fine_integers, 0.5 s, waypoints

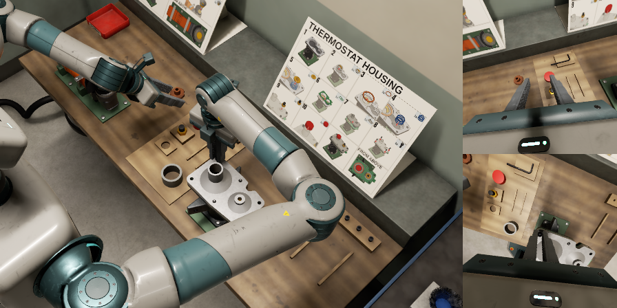R 538 -23 1031, 0 1 -100, 16 -99 -1, 12. L 606 231 990, 62 -10 -78, -16 -99 1, 54. Base. Camera 32 -588 2234, 38 38 -84, 71 -70 0
53826,-2320,103062,-31258,-2557,25,1186,60614,23085,99011,28964,-2216,10269,5354,0,0,0

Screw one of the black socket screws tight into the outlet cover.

53853,-2435,102973,-31302,2092,28,5,60639,23049,99002,28979,-2225,10268,5354,1,-21,-3
